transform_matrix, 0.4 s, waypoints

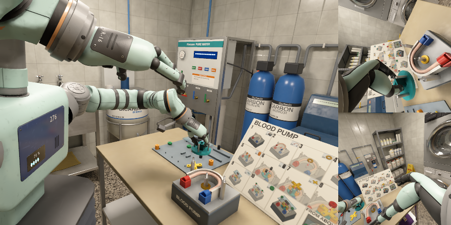R 374 -156 475, 22 80 -56, 96 -29 -4, 81, tips 13 -10 103, 18 89 104, 3 90 105. L 529 191 208, 26 44 -86, -86 51 -1, 8, tips 13 -25 104, 13 -53 105, 5 -38 53. Base. Camera 402 -474 516, 1 96 -28, 100 0 5
right matrix: 0.197 0.956 0.219 0.374 0.523 -0.291 0.801 -0.156 0.829 -0.043 -0.558 0.475; gripper: 0.081; thumb: 0.013 -0.010 0.103; index: 0.018 0.089 0.104; middle: 0.003 0.090 0.105
left matrix: -0.437 -0.860 0.265 0.529 -0.741 0.511 0.436 0.191 -0.510 -0.006 -0.860 0.208; gripper: 0.008; thumb: 0.013 -0.025 0.104; index: 0.013 -0.053 0.105; middle: 0.005 -0.038 0.053
base: 0.000 0.000 0.000

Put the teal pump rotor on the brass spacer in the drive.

right matrix: 0.197 0.956 0.219 0.374 0.523 -0.291 0.801 -0.156 0.829 -0.043 -0.557 0.475
left matrix: -0.662 -0.639 0.393 0.538 -0.549 0.769 0.327 0.127 -0.511 0.001 -0.860 0.197; gripper: 0.000; thumb: 0.015 -0.043 0.098; index: 0.016 -0.035 0.098
